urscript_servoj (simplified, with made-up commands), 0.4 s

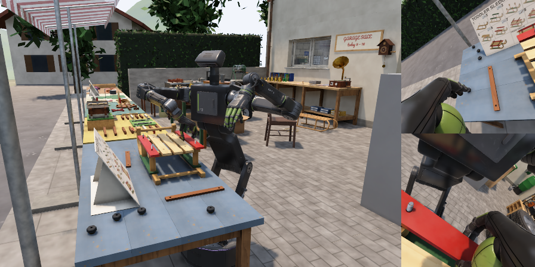R joints 99 20 -103 104 133 -66 -80, 301 21 160, 0 3 -100, -87 49 1, 39, tips 15 16 124, 24 70 125, 6 70 125, -10 42 56, -22 42 51. L joints 19 83 16 122 86 -90 26, 383 385 311, 0 -1 -100, -100 9 0, 96, tips 15 12 123, 21 -106 124, 4 -106 125, -13 -107 122, -28 -104 102. Torso joints 452. Base. Camera 1470 1064 592, -75 -61 -25, -63 78 0
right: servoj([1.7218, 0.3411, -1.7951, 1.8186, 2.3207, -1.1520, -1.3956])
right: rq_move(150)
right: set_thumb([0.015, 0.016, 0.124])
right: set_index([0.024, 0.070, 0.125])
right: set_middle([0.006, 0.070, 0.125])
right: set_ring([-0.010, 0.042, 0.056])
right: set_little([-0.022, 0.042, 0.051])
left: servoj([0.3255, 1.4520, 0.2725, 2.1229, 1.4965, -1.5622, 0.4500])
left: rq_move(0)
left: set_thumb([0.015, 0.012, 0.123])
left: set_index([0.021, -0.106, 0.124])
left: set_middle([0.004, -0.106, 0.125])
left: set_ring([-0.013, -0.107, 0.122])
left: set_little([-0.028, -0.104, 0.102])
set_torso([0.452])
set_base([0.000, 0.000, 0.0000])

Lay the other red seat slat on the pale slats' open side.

right: servoj([1.6988, 0.3410, -1.8061, 1.8168, 2.2987, -1.1403, -1.4021])
right: rq_move(189)
right: set_thumb([0.018, 0.040, 0.119])
right: set_index([0.023, 0.059, 0.122])
right: set_middle([0.006, 0.060, 0.121])
right: set_ring([-0.011, 0.042, 0.057])
right: set_little([-0.021, 0.041, 0.052])
left: servoj([0.3264, 1.4556, 0.2683, 2.1226, 1.4979, -1.5581, 0.4510])
set_base([0.000, 0.000, -0.0002])
